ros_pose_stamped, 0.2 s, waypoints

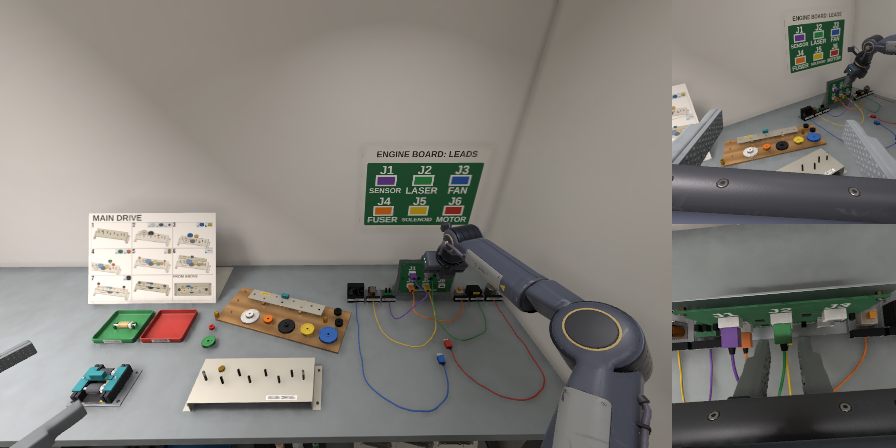R 721 -319 132, 48 0 -88, -1 -100 -1, 25. L 258 325 372, 85 -52 -7, -52 -83 -17, 110. Base. Camera 63 -2 682, 87 -2 -49, -3 -100 0
right_pose: {position: {x: 0.7208, y: -0.3190, z: 0.1315}, orientation: {x: -0.969, y: 0.004, z: -0.249, w: 0.003}}
right_gripper: {position: 0.0247}
left_pose: {position: {x: 0.2575, y: 0.3255, z: 0.3719}, orientation: {x: 0.685, y: -0.256, z: 0.669, w: 0.129}}
left_gripper: {position: 0.1100}
base: {forward: 0.0000, left: 0.0000, turn_left: 0.000}

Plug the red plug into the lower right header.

right_pose: {position: {x: 0.6847, y: -0.3223, z: 0.1406}, orientation: {x: -0.969, y: -0.005, z: -0.248, w: 0.005}}
left_pose: {position: {x: 0.2573, y: 0.3254, z: 0.3720}, orientation: {x: 0.685, y: -0.257, z: 0.670, w: 0.129}}
